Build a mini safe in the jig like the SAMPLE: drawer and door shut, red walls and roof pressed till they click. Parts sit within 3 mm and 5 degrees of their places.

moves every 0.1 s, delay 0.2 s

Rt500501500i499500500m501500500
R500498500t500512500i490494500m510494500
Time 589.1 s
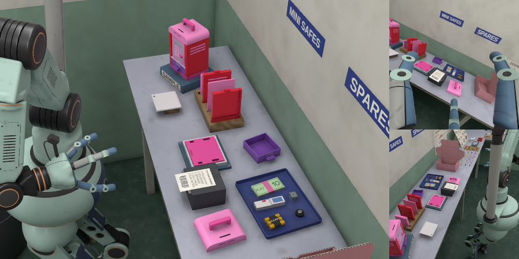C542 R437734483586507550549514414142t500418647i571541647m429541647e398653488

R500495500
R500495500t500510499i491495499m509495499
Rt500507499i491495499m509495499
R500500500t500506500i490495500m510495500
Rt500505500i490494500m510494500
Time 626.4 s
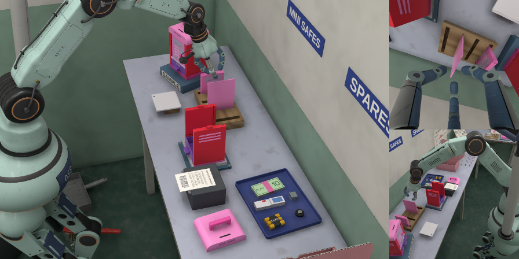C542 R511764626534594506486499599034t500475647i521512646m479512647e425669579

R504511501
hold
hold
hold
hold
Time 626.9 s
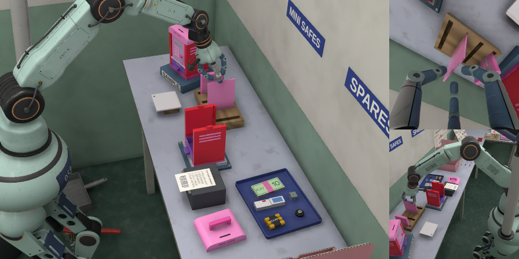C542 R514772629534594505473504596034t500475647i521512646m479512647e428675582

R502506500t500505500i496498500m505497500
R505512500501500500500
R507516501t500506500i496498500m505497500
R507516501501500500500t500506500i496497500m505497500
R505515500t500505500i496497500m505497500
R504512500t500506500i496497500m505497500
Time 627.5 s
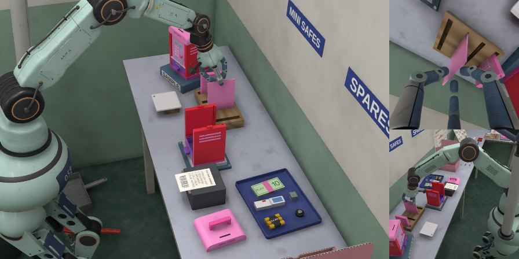C542 R516776629534594506473503596024t500480647i518511646m483510647e430677583

R503507501t500505500i496498500m505497500
Rt500506500i496498500m505497500
Rt500506500i496498500m505497500
Rt500500499i495497500m501499499
Rt500508496i492495496m510493494
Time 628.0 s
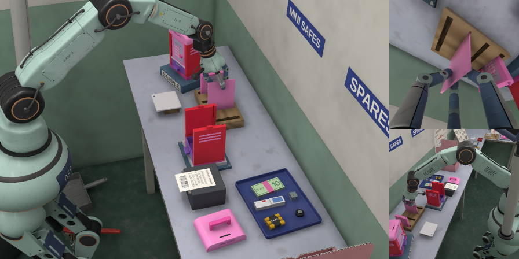C542 R518781629534594507473503596010t500488647i513507647m489506647e433681584

Rt500522486i476485481m527483478
Rt500534474i465479464m537477462
Rt500537469i465478459m537476457
Rt500536470i464478459m535476458
Rt500535472i465478460m536476457
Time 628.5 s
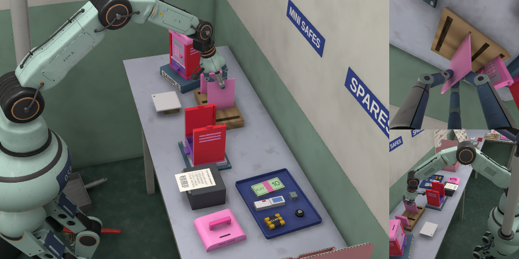C542 R518781629534594507473503596000t500491646i506505644m496505645e433681584

R500498500t500534472
R500491500
R500482499
R500474499500501500500
R501468496500504501500
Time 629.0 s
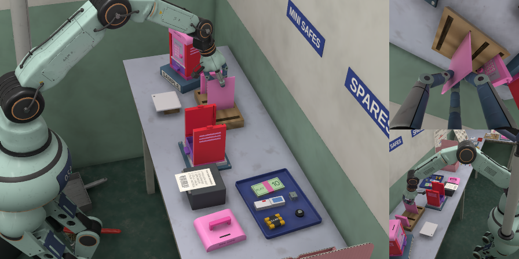C542 R518779629534594507473503596000t500492645i506505644m496505645e432680584

R503467483500515503500
R506469470501527504500
R506468463501534504500
R506467461501537503500
R504465461500538502500
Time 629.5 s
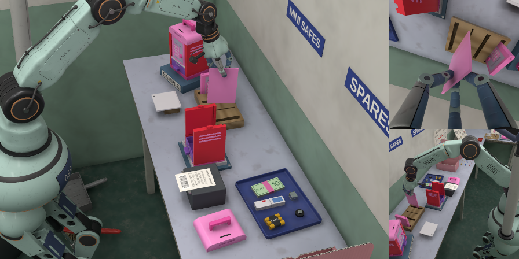C542 R520762620531595499501501600000t500492645i506505644m496505645e430674580

R501465461499538502500
R498466461499537501500
R496466459498537500500
R492468458498535499500
R490472458498533498500
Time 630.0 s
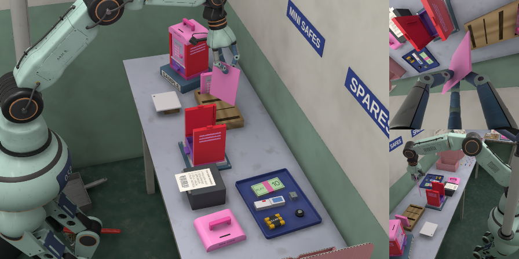C542 R520743598521596480566501575000t500492645i506505644m496505645e429672574

R488478460497530498500
R489487465497525498500
R493500478498516499500
R497510490499507500500
R499510498
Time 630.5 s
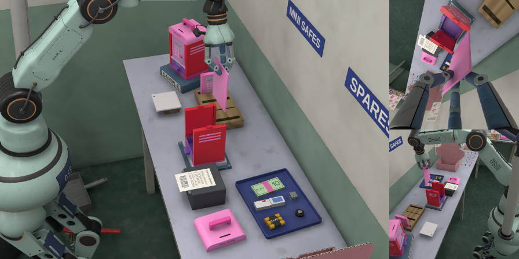C542 R515731577511594469595499531000t500492645i506505644m496505645e427667567

hold
R500500500
hold
hold
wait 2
R500504500500501499500
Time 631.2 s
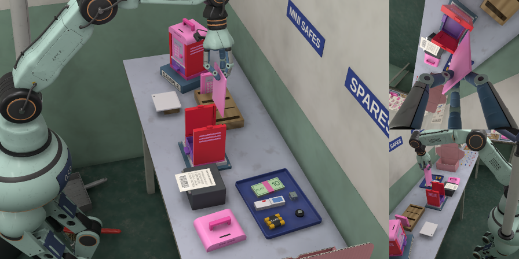C542 R514734576510594468596500528000t500492645i506505644m496505645e427667567

R499509499499502498500
R499511499499503498500
R499509500
R499510500
R500510500
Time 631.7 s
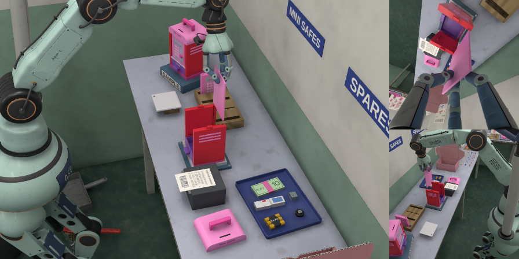C542 R514738576511594467597498525000t500492645i506505644m496505645e427667567

R500510500
R500509500
R500506500
hold
hold
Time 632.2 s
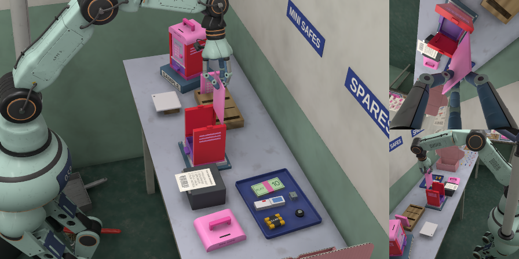C542 R514743576511594467597498525000t500492645i506505644m496505645e427667567

hold
R500507500
R500517500
R500526499500501500500
R500532500
R500535500
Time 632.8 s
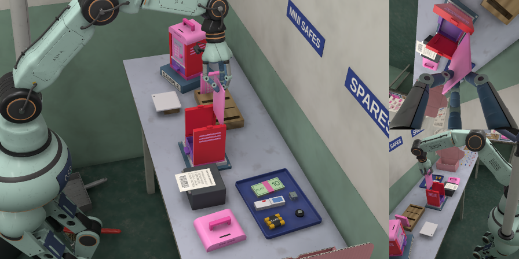C542 R514746576511594467597497525000t500492645i506505644m496505645e428668567

R500537500
R500537500
R499535500
R499530500
R500524500
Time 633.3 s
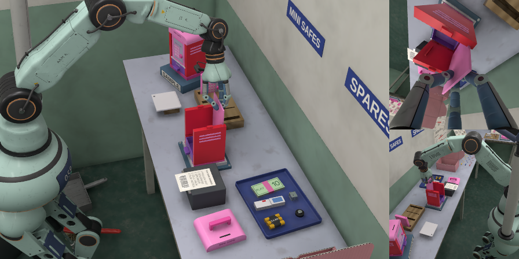C542 R514764576511594466597498524000t500492645i506505644m496505645e433673569

R500517500
R500511500
R500505500
R500502500
hold
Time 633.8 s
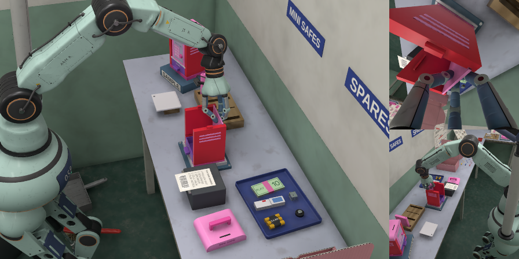C542 R514778576511594467597498524000t500492645i506505644m496505645e436677570

hold
Rt500519488i479487483m522485482
R500500500t500500501i499500500m501500500
Rt500498500i502501500m498501500
Rt500496500i503502500m497502500
Rt500494499i504501500m493502500
Rt500493500i505501501m492502501
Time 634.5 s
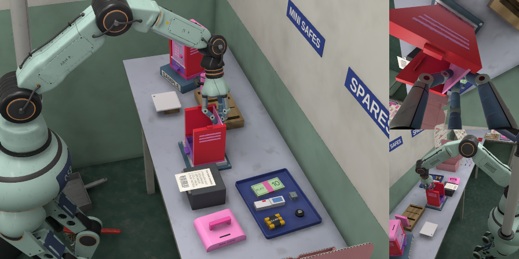C542 R514778576511594467597497524004t500489646i508507645m494507646e436678570

Rt500495500i505501501m492501501
Rt500498501
Ri502501501
hold
hold
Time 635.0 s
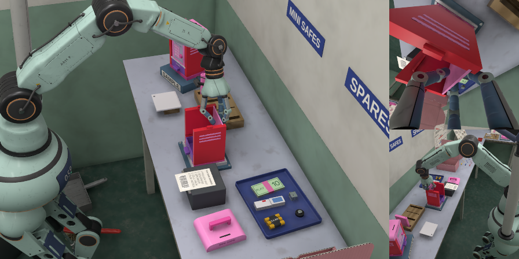C542 R514779576511594467597497524018t500482646i514508646m485509646e436678570

R499491503t500496500i504502500m497502500
R497481507499499500500
R492472512497495503500
R486468517493489506500m498501500
R478472521487481510500
R469480524482475514500
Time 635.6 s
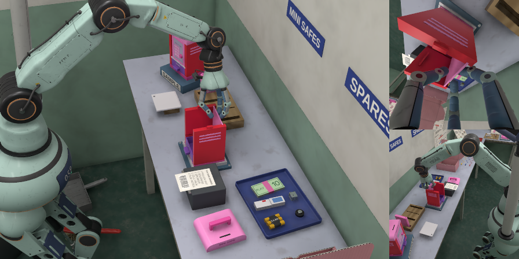C542 R512771578510593465596499527026t500479647i518511646m482510646e434675571

R463493526480472515500
R460504528479470515500
R459515528479471513500
R458523528479472512500
R460528527480473511500
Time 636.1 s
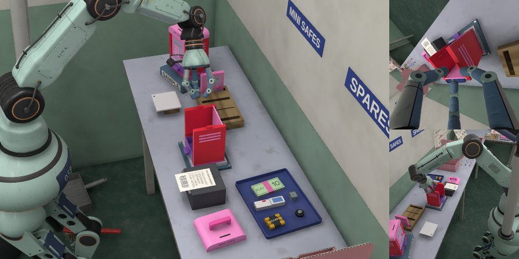C542 R495763591512581442571534562027t500478647i518511646m481511646e426672582

R462531527481475509500
R463533527482476508500
R464533526482476507500
R465533526482475506500
R465533527482475505500
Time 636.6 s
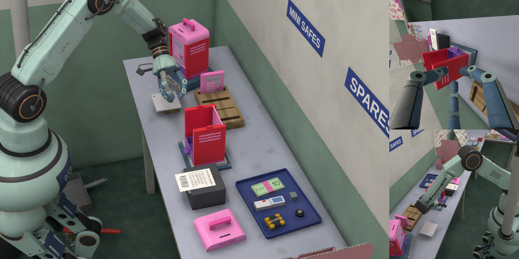C542 R474778605533559426527569567027t500478647i518511646m481511646e418679602

R464532529481475504500
R464528530481474503500
R462524530480472503500
R463520528480472502500
R474521523483476501500
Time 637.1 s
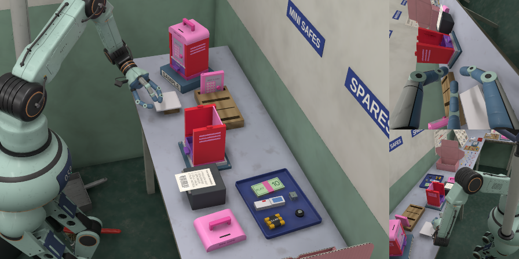C542 R456794621564537433493590542027t500478647i518511646m481511646e406695623

R489524515487483500500
R501522507493490500500
R507517502
R506509500
hold
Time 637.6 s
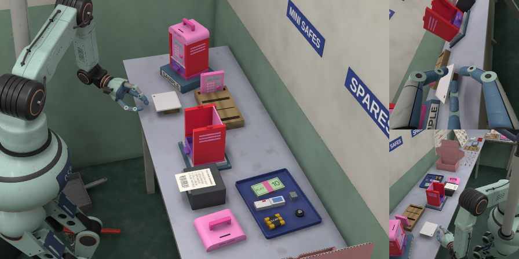C542 R445806632586521453481598510027t500478647i518511646m481511646e394710634

hold
hold
hold
R507502499
R515504499501500501500
R518504501
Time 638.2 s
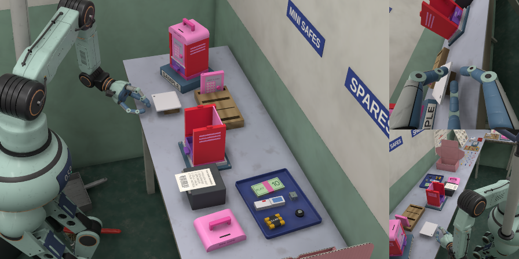C542 R447808632586522454481598510027t500478647i518511646m481511646e395712634

R518502502
R517501504
R515500503
R509500502
hold
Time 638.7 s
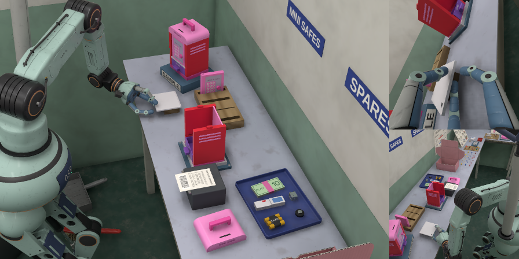C542 R456809633586523454480597511027t500478647i518511646m481511646e401714632

hold
Rt500506500i496498501m503498501
Ri496498500
Rt500506500i496497500m504497500
Rt500506500i495497500m505497500
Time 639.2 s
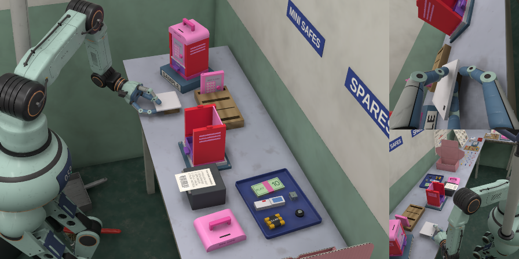C542 R458809634586523454480597511023t500481647i517510647m482510647e402714632

Rt500506500i495497500m505497500
Rt500504500i495497500m505497500
Rt500500499i495497499m505497499
Ri494496499m506496499
Ri494496499m506496499
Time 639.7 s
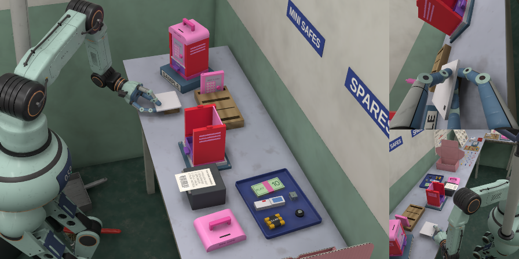C542 R458809634586523454480597511011t500487648i511507647m488507647e402714632

Ri495496499
Rt500508497i492494495m509495495
Rt500523487i475485479m525485479
Rt500534475i463478460m537478460
Rt500536471i461477453m539477453
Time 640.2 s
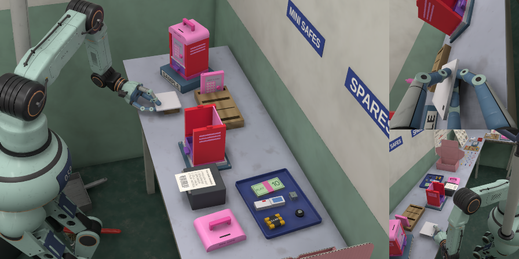C542 R458809634586523454480597511003t500486647i506504647m494504647e402714632

Rt500535472m538477454
Rt500534473m538477455
Rt500534474i462476455
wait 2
R499494500498500496500
R499488498495500491500
R498486487493501488500
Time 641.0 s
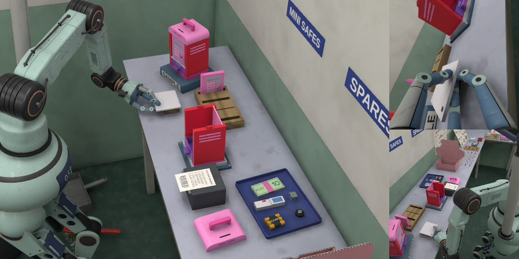C542 R458809634586522454480597511000t500489645i504504645m495504645e402714632

R497487473492501487500
R497491459494500489500
R496497449496500493500
R497498446
R499498445498501498500
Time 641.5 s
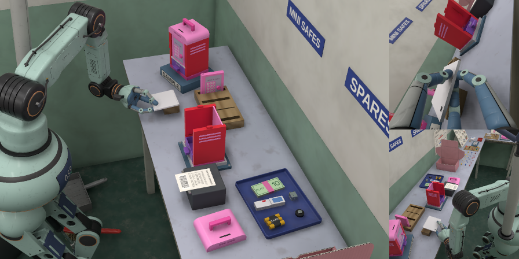C542 R457803622588501452500600501000t500489645i504504645m495504645e404718632

R500498444498500499500
R500498444
R500498446
R501498445501500501500
R502499445502500503500
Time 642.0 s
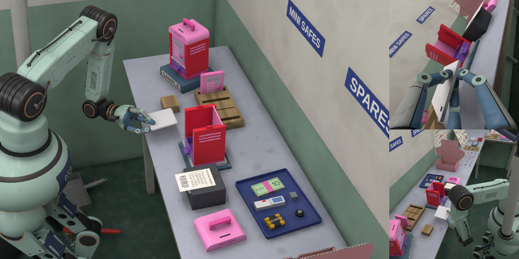C542 R456801592588496453503600497000t500489645i504504645m495504645e415718626

R503500446502501503500
R507501452502501503500
R512503462503501503500
R516503480
R517503496
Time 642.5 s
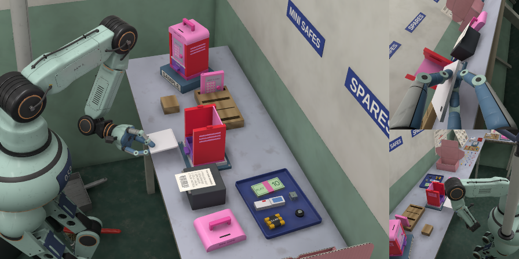C542 R458801564588502453498600500000t500489645i504504645m495504645e433721612

R511501502
hold
hold
hold
hold
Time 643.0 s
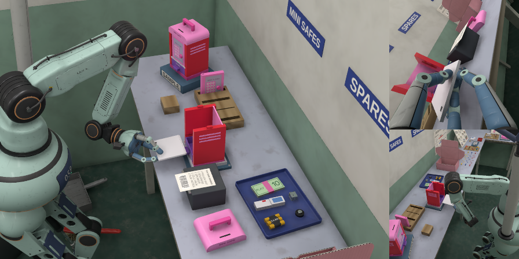C542 R465802559588504453497600502000t500489645i504504645m495504645e440720603

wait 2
R503500501501500503500
R507500501502500506500
R508499501502500506500
R507499501502500505500
R507500502502500503500
R507500502
